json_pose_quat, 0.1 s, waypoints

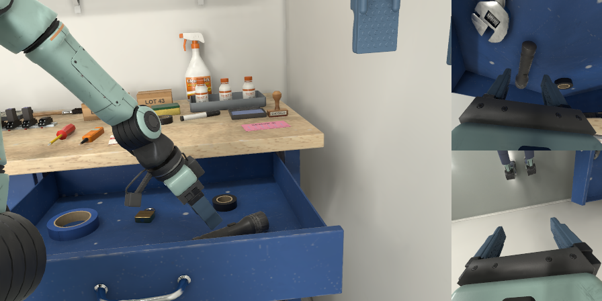R 297 24 407, 0 0 -100, 0 100 0, 94. L 165 494 76, 46 18 -87, -36 93 0, 63. Camera 173 -187 416, 6 95 -30, 99 -8 -7
{"right": {"position": [0.297, 0.024, 0.407], "rotation": [0.000, 0.000, 1.000, 0.000], "gripper": 0.094}, "left": {"position": [0.165, 0.494, 0.076], "rotation": [0.253, -0.175, 0.950, 0.048], "gripper": 0.063}}

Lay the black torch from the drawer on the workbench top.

{"left": {"position": [0.187, 0.495, 0.054], "rotation": [0.251, -0.182, 0.949, 0.049]}}
